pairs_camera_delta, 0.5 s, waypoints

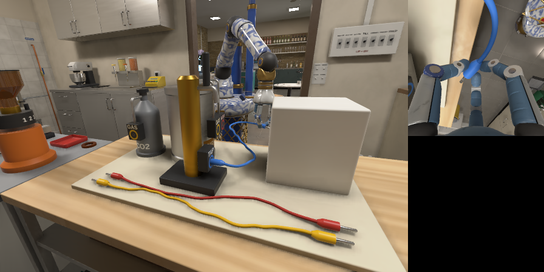R 251 -51 821, 0 96 29, 59 -24 77, 16, tips 0 -20 146, 12 7 144, -11 7 144. Base. Camera 1114, -4 -94 -34

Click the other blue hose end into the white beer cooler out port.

position x=+25 y=-6 z=-43 rotation rx=-3.5 ry=+32.8 rz=+4.8 grip=-16 thumb thumb_x=+0 thumb_y=+19 thumb_z=-9 index index_x=-5 index_y=-12 index_z=-5 middle middle_x=+1 middle_y=-11 middle_z=-3 | base forward=+0 left=+0 turn_left=+0.0
